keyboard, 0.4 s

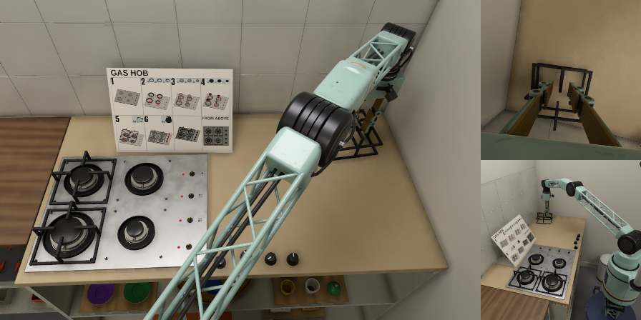R 446 894 858, 0 100 0, -98 0 -19, 42. Camera 1005, 2 79 61, 100 -3 0

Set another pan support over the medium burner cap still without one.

> f1 x42
